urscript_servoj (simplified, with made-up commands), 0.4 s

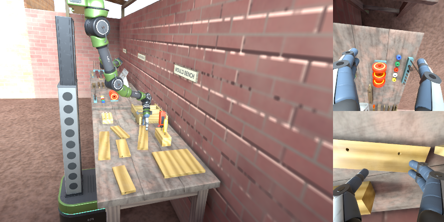R joints -27 13 57 -33 -94 -53, 457 -94 57, -1 0 -100, 10 100 0, 90, tips 0 -54 145, 12 52 146, -12 52 146. L joints 63 32 63 -38 -111 -72, 275 733 258, 0 0 -100, -100 0 0, 126, tips 0 75 145, 12 -74 147, -12 -74 147. Torso joints 807. Base. Camera 13 -1671 745, 35 88 -31, 94 -34 8
right: servoj([-0.4721, 0.2276, 0.9998, -0.5714, -1.6418, -0.9217])
right: rq_move(74)
right: set_thumb([0.000, -0.054, 0.145])
right: set_index([0.012, 0.052, 0.146])
right: set_middle([-0.012, 0.052, 0.146])
left: servoj([1.0940, 0.5574, 1.1009, -0.6589, -1.9402, -1.2501])
left: rq_move(0)
left: set_thumb([0.000, 0.075, 0.145])
left: set_index([0.012, -0.074, 0.147])
left: set_middle([-0.012, -0.074, 0.147])
set_torso([0.807])
set_base([0.000, 0.000, 0.0000])

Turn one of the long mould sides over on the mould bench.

right: servoj([-0.4663, 0.1063, 1.1494, -0.6820, -1.4718, -1.2033])
right: rq_move(73)
right: set_index([0.012, 0.053, 0.146])
right: set_middle([-0.012, 0.053, 0.146])
left: servoj([1.0938, 0.5578, 1.1000, -0.6588, -1.9399, -1.2497])
set_base([0.000, 0.000, -0.0001])
